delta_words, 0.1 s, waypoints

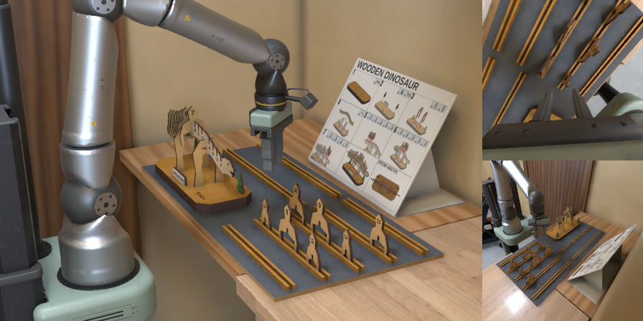R 48 586 1580, 0 100 0, -45 0 -90, 34. Base. Camera 750, -1 34 94, 100 3 0

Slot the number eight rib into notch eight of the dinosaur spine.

R right 21 down 21 near 69 cw 11 B500500500
